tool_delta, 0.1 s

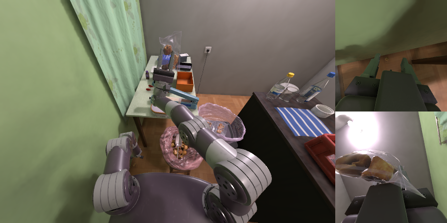R -1 189 511, 20 -92 35, -98 -22 -2, 39. L -365 1050 407, -55 79 27, 45 1 89, 60. Base. Head 5 48. Camera 1437, 0 74 67, 100 0 0

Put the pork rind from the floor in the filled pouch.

R502499494500500500499 L497500505
